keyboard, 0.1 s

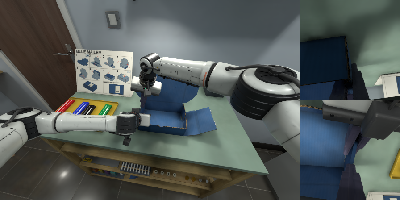R -40 411 425, -16 97 19, -98 -19 11, 0. L -49 467 397, 10 69 72, -99 0 14, 9. Base. Head 10 42. Camera 1321, 0 67 75, 100 0 0

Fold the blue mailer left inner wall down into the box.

R> f1 L> f2 x3
